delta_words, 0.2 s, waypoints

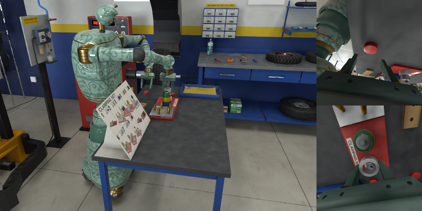R 66 615 1633, 0 100 -1, -98 0 19, 52. L -104 668 1826, -12 82 -56, 98 -1 -22, 66. Base. Camera 723, 0 41 91, 100 1 0

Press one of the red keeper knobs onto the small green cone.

R right 0 tipaway 0 close 10 L right 0 tipaway 0 B500500500
